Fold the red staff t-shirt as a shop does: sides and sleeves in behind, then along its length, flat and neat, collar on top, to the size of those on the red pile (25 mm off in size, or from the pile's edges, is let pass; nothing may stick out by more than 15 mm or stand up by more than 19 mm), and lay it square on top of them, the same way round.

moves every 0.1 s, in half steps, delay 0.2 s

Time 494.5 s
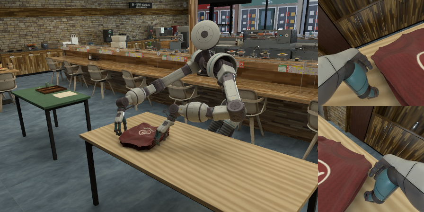C517 R416711755516598492457500410052t522521653i530594654m506594655e490645869 L496711707486599510560500580066t521485653i530398654m506399655e625645674

R479488516 L525490491
R483486514 L521488491
R483486511 L519488492
R487490509 L514490496
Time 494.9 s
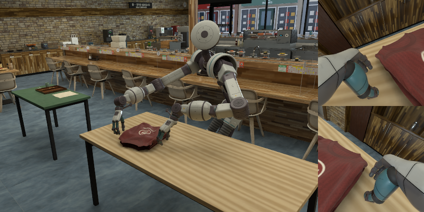C517 R412708759515598492457499410052t522521653i530594654m506594655e489643869 L501709705486599510560500580066t521485653i530398654m506399655e629640672

R490494507 L511492495
R493496504
hold
hold
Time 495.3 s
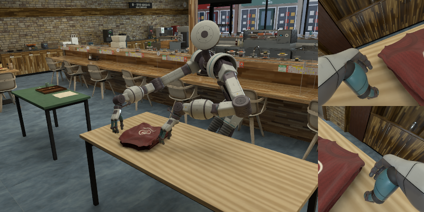C517 R409706760515599492457500410052t522521653i530594654m506594655e489642868 L503707704486599510560500580066t521485653i530398654m506399655e631637671

L500500500
hold
R505498504 L502498503
R507496507500498500500 L504496509500502500500
R512492514501498502500 L505492516499504498500
R514490517501496502500e494498535 L509488521
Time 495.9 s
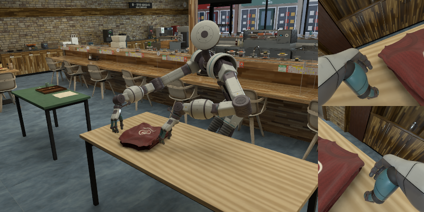C517 R410706760515599492458500409052t522521653i530594654m506594655e489642870 L503707705486599510560500580066t521485653i530398654m506399655e631637671

R519488521501496502500e494498542 L510486527498504497500
R521484525501496502500 L511486528498504497500
R524484525502496503500 L511484531498504497500
R522486526502496503500 L512486533498504497500e492498498
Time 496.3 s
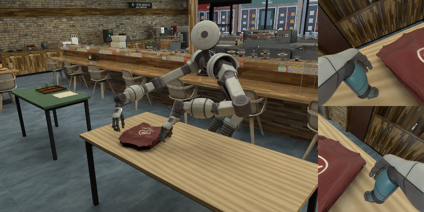C517 R413704764514599494460500408052t522521653i530594654m506594655e488642879 L505704709488599509563500578066t521485653i530398654m506399655e631637671

R522484526501494502500 L512484533498506497500e490498499
R522484526501494502500 L511484528498504497500
R522484526501496502500 L512486530498504497500
R521484525502496503500 L512486530498504497500
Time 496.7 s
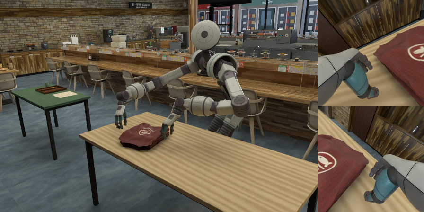C517 R418700770511599495463500407052t522521653i530594654m506594655e488643888 L508701716490599508565500576066t521485653i530398654m506399655e629638671

R520484523501496502500 L510484530498506497500
R519488521501496502500 L509488525498504497500
R514490517 L508490519
R509494511501498502500 L504492514499502498500
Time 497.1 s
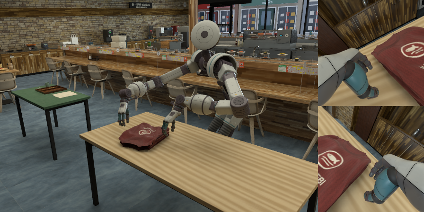C517 R422697775509600497466500406052t522521653i530594654m506594655e488642896 L510698722493600506568500574066t521485653i530398654m506399655e627639671

R506496506500498500500 L503496508
hold
hold
hold
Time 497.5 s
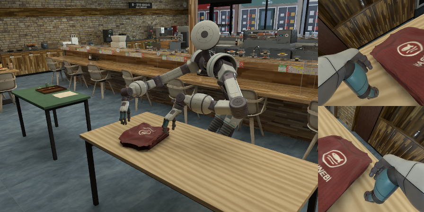C517 R424696778508600497467500406052t522521653i530594654m506594655e489642899 L512696725494600506568500573066t521485653i530398654m506399655e627640672

R501500497t500497501i500503501m500503500 L499500498500504500500
R503500493501502502500t500496500i500504500m500504499 L498500494499510503500
R504500488502504503500i500503500m500503500 L500500488498516504500
R506500484502506503500 L500500486499520506500
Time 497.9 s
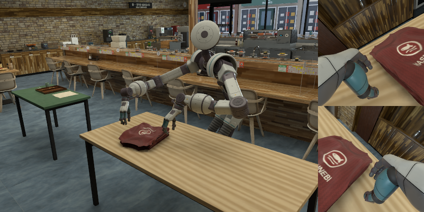C517 R424696777508600497467500406057t521519653i530597655m506597654e489642898 L511697724493600506571501571066t521485653i530398654m506399655e628639671

R507498481502506503500 L498502482497524507500
R509498480502508503500 L499504479497530509500
R510500475501510504500e496494491 L498504475497534509500
R513500472502510506500 L499502472498538511500
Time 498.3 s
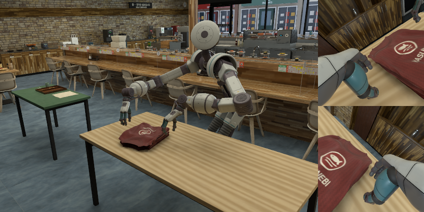C517 R425696773505600498462501408060t521518653i530598654m506598655e488642896 L511697721490599504582506557066t521485653i530398654m506399655e634630668

R512498471503510505500 L499502472498538511500
R510500472503510505500 L499502472498538511500
R509500473503510505500 L496504472498538511500
R511500473503510505500 L496504472496540512500
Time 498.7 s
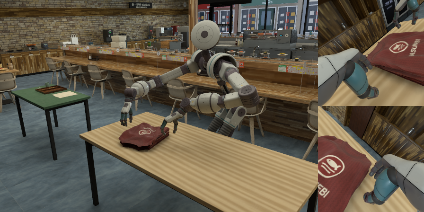C517 R428696767501600500454501411060t521518653i530598654m506598655e488641893 L510697714483599505595515528066t521485653i530398654m506399655e641616666

R512498471502510506500 L498504471496540512500
R513500472502510506500 L498504471497538509500
R511500473503510505500 L498504471497538509500
R510500475503508505500 L497502473498538511500
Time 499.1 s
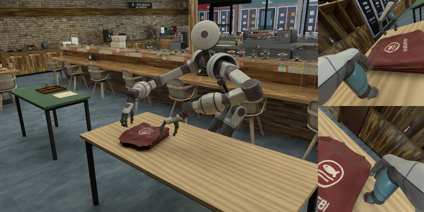C517 R430696761498600502447500415060t521518653i530598654m506598655e488642889 L509698709478597506598522499066t521485653i530398654m506399655e644607665

R507498478502506503500 L497502478498530508500
R506500484502506503500 L498502482499522506500
R506498487501506504500 L498502487499518506500
R506500487e498496489 L497500485499516506500
